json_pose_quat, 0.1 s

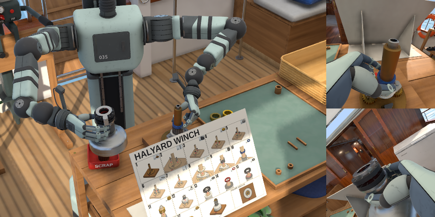R 676 -80 288, -4 100 -7, 100 4 0, 44, tips 13 11 104, 17 67 105, 4 68 105, -11 69 102. L 494 191 106, 35 -72 -60, -90 -43 0, 24, tips 14 -14 105, 13 -64 106, 6 -38 55, -8 -35 49. Base. Camera 1838 -141 1172, -79 16 -59, 20 98 0
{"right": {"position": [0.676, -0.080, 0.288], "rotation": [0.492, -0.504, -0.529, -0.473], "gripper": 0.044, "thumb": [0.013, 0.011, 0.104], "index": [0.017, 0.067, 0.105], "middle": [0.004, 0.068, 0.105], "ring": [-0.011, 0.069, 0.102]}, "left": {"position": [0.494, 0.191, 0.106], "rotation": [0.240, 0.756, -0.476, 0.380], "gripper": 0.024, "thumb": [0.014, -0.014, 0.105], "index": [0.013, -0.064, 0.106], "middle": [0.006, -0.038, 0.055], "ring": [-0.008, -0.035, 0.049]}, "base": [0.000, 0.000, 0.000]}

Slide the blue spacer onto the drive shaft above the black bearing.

{"right": {"position": [0.675, -0.081, 0.289], "rotation": [0.493, -0.503, -0.529, -0.474], "gripper": 0.029, "thumb": [0.018, 0.049, 0.092], "index": [0.017, 0.045, 0.100], "middle": [0.005, 0.055, 0.102], "ring": [-0.010, 0.063, 0.102]}, "left": {"position": [0.493, 0.192, 0.107], "gripper": 0.027, "thumb": [0.013, -0.010, 0.105], "index": [0.013, -0.067, 0.106], "middle": [0.006, -0.038, 0.056], "ring": [-0.008, -0.035, 0.050]}}
